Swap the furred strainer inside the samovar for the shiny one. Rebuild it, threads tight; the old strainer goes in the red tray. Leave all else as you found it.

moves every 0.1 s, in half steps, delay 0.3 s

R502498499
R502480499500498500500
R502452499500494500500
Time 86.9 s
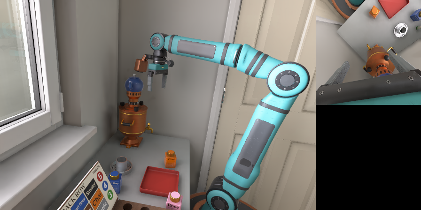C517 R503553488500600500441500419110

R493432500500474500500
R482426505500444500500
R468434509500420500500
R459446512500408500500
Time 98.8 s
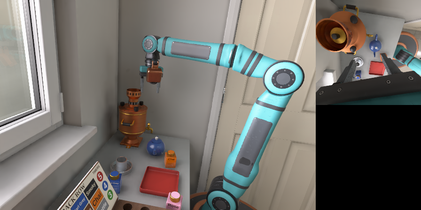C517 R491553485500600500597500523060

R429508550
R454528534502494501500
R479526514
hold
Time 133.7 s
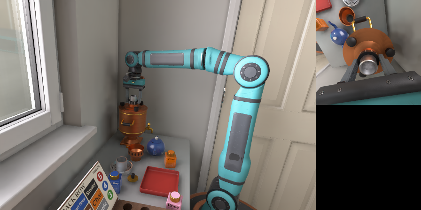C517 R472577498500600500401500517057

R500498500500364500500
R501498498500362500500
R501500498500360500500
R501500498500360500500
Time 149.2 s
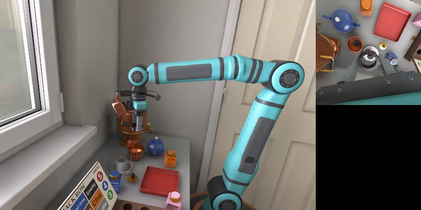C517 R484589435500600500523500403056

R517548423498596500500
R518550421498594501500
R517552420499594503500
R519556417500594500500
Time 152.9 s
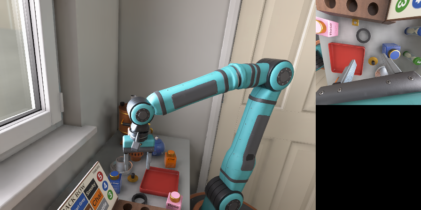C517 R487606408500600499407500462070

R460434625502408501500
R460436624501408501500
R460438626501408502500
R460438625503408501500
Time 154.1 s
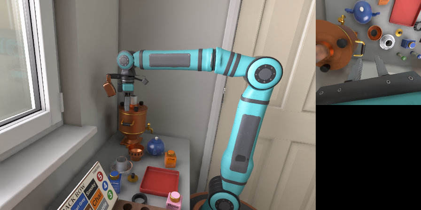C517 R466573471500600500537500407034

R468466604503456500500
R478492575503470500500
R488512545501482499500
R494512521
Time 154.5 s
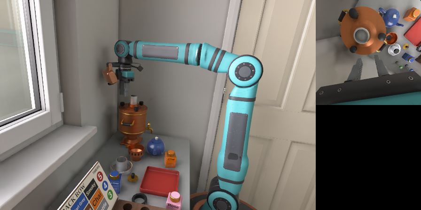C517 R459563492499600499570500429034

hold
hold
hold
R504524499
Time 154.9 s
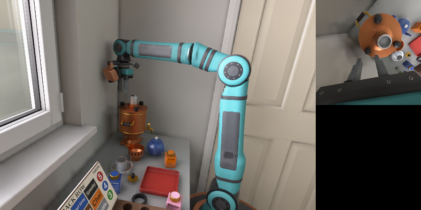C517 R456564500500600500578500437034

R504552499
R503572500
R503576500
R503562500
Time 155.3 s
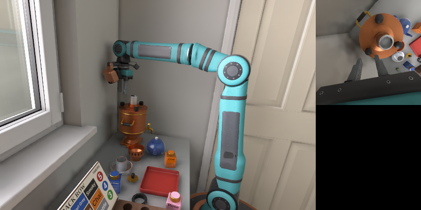C517 R456568500500600500577500437034

R503546500
R502524499
hold
hold
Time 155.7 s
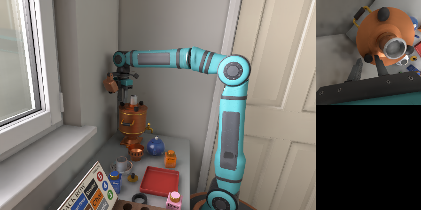C517 R456580501500600500577500437034

R502498499500500500466
hold
hold
hold
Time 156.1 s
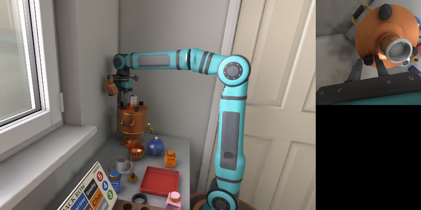C517 R456581501500600500577500437025

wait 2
R503498500500456500500
R503498500500412500500
R503498500500378500500
R502498499500370500500
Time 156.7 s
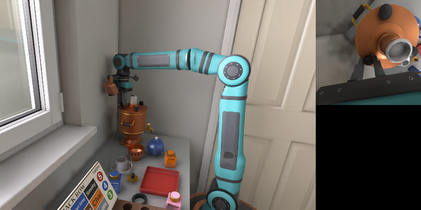C517 R456581501500600500581500441025

R502498499500368500500
R502498500500368500500
R502498498500370500500
R503498499500376500500
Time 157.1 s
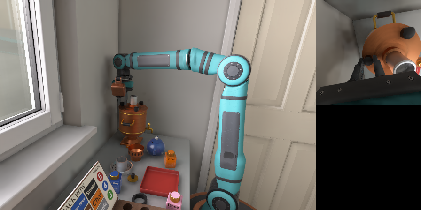C517 R456581501500600500599500512025

R503498499500414500500
R503498500500454500500
hold
hold
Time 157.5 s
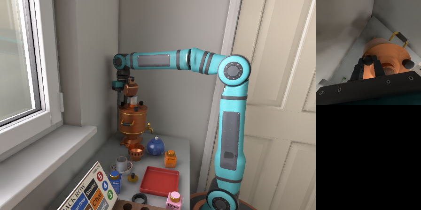C517 R456581501500600500564500577025

hold
R502498499500500500510
R502498499500500500509
R502498499500508500500
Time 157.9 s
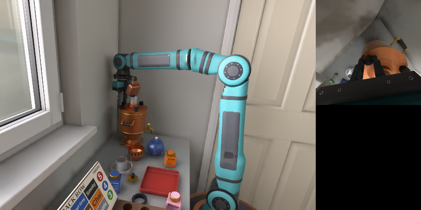C517 R456581501500600500561500579025

R502498499500544500500
R503498500500586500500
R503498500500618500500
R503496500500628500500
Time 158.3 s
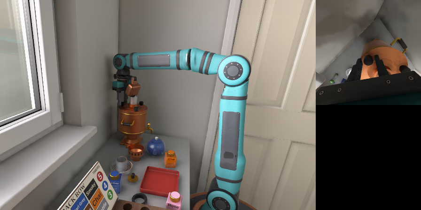C517 R456581501500600500572500569034

R503496499500630500500
R502496499499630502500
R502498500500632502500
R502498500500624502500
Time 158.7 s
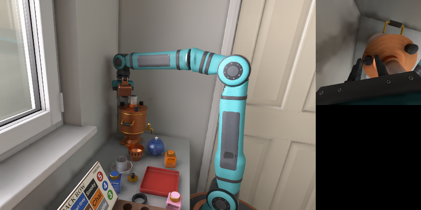C517 R456581501500600500599500510034

R502498499500588500500
hold
R502496499500514500500
R502496499500502500466
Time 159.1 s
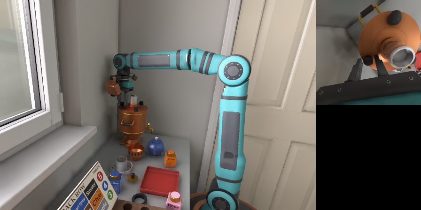C517 R456581501500600500581500442034

R502498499
hold
hold
hold
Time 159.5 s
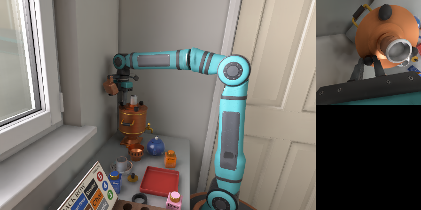C517 R456581501500600500578500437025

hold
R502500499500456500500
R502500499500412500500
R502500499500380500500
R502500499500370500500
R502500499500368500500
R502500500500368500500
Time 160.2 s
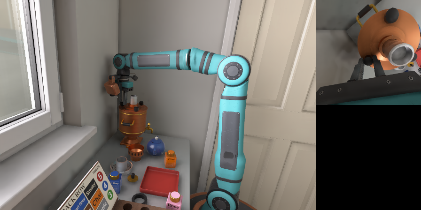C517 R456581501500600500593500463025

R502500498500368500500
R503500499500374500500
R503500499500412500500
R503500500500454500510
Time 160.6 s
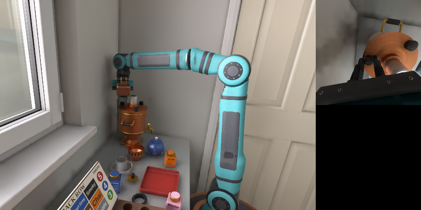C517 R456581501500600500592500540025

R503500500500484500509
hold
R502496499
R502496499500508500500
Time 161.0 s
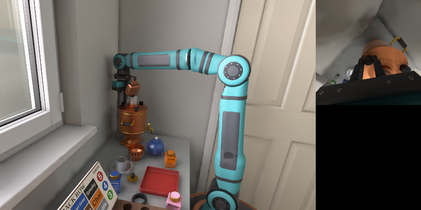C517 R456581501500600500562500578035

R502496499500544500500
R502498499500586500500
R503498500500618500500
R503498500500628500500
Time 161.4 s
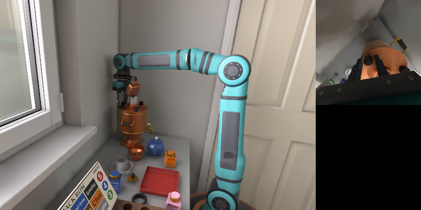C517 R456581501500600500564500577034

R503498499499630502500
R503496499499632502500
R502496498500632502500
R502496500500624500500
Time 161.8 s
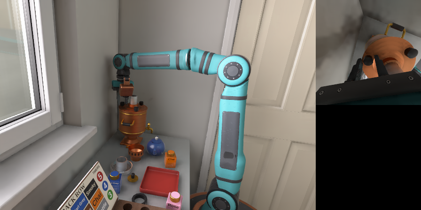C517 R456581501500600500598500520034

R502498499500586500500
R502498499500544500500
hold
R502498499500502500466
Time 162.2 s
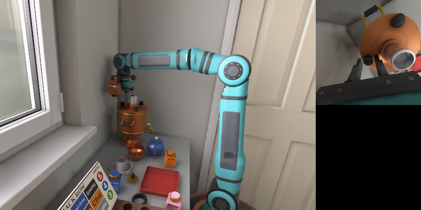C517 R456581501500600500584500446034

hold
R503500500500500500500
hold
hold
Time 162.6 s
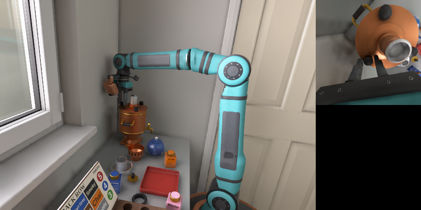C517 R456581501500600500578500437025

hold
R503500500500456500500
R502500499500412500500
R502500499500378500500
R502500499500370500500
R502500499500368500500
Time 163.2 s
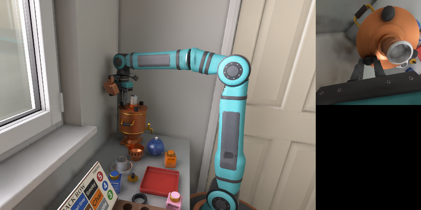C517 R456581501500600500589500455025

R502500500500368500500
R502500500500368500500
R503500499500374500500
R503500499500410500500
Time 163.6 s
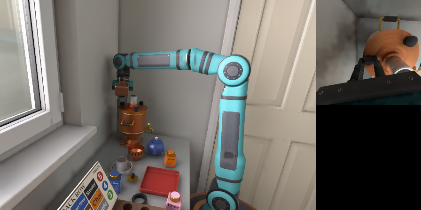C517 R456581501500600500592500540025

R503500500500452500510
R503500500500484500509
hold
hold
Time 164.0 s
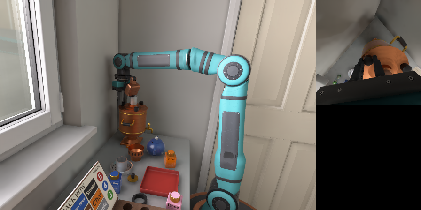C517 R456581501500600500563500578033

R502496499500508500500
R502496499500544500500
R502496499500586500500
R501498499501616501500
R503498500502628501500
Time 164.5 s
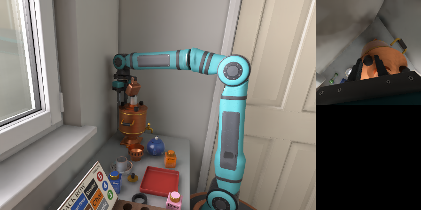C517 R456581501500600500567500574034

R503498499500630500500
R503496499499632502500
R502498500500632502500
R502496500500624502500
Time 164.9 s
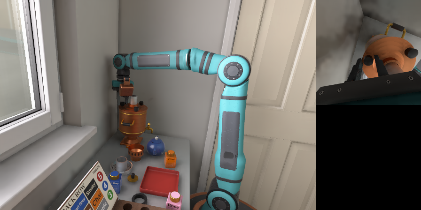C517 R456581501500600501598500520034

R502498499500586500500
R502498499500544500500
hold
R502498499500502500466
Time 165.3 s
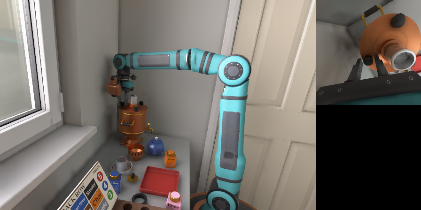C517 R456581501500600500584500446034

hold
hold
hold
hold
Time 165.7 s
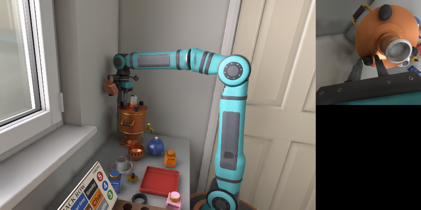C517 R456581501500600500578500437025

hold
R503498500500456500500
R503498500500412500500
R502498499500380500500
R502498499500372500500
R502498499500370500500
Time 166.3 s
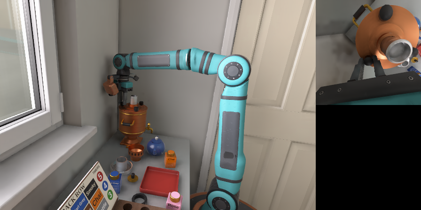C517 R456581501500600500585500448025

R502498500500368500500
R502498498500368500500
R503498499500376500500
R503498499500414500500
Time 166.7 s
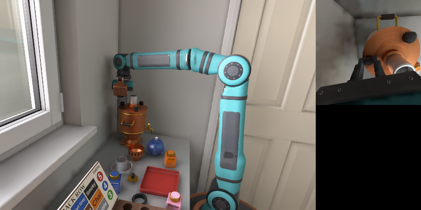C517 R456581501500600500598500522025

R503498500500456500510
R503498500500486500509
hold
R502498499
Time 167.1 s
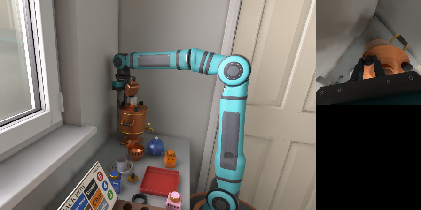C517 R456581501500600500563500578031

R502498499500508500500
R502498499500544500500
R502498499500586500500
R503496500500616500500
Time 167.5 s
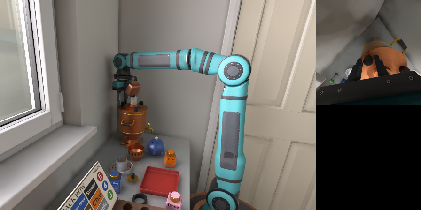C517 R456581501500600500562500579034

R503496500500628500500
R503496499500630500500
R503498499500632500500
R502498498500632500500
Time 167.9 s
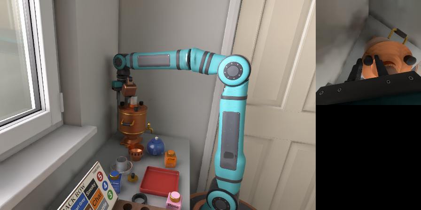C517 R456581501500600500592500539034

R502496500500624502500
R502496499501586502500
R502496499501544502500
R502498499500514500500
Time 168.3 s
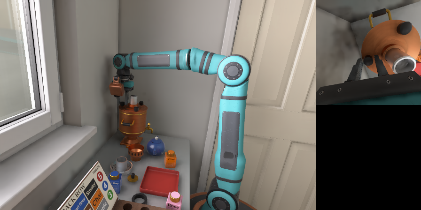C517 R456581501501600500592500461034

R502498499500502500466
hold
hold
R503500500
